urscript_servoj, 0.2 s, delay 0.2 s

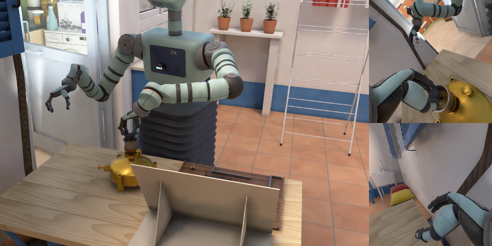R joints 15 29 5 126 49 -87 101, 512 -267 232, 49 59 -64, 77 -64 0, 50, tips 12 8 105, 18 71 105, 4 70 105. L joints 74 53 -67 94 118 -63 -15, 503 87 197, 0 0 -100, -17 99 0, 21, tips 13 -22 105, 20 -56 106, 5 -56 105. Torso joints 266. Base. Camera 1545 878 805, -81 -44 -39, -48 87 3
servoj([0.2588, 0.5022, 0.0856, 2.1957, 0.8612, -1.5268, 1.7668]) # right
rq_move(96) # right
set_thumb([0.012, 0.008, 0.105]) # right
set_index([0.018, 0.071, 0.105]) # right
set_middle([0.004, 0.070, 0.105]) # right
servoj([1.2843, 0.9262, -1.1656, 1.6386, 2.0615, -1.0977, -0.2593]) # left
rq_move(187) # left
set_thumb([0.013, -0.022, 0.105]) # left
set_index([0.020, -0.056, 0.106]) # left
set_middle([0.005, -0.056, 0.105]) # left
set_torso([0.266])
set_base([0.000, 0.000, 0.0000])

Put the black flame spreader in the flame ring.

rq_move(98) # right
set_thumb([0.013, 0.008, 0.105]) # right
set_index([0.018, 0.070, 0.105]) # right
set_middle([0.004, 0.071, 0.106]) # right
servoj([1.2691, 0.9210, -1.1675, 1.6351, 2.0479, -1.0870, -0.2698]) # left
rq_move(234) # left
set_thumb([0.014, -0.032, 0.103]) # left
set_index([0.019, -0.051, 0.105]) # left
set_middle([0.005, -0.053, 0.103]) # left
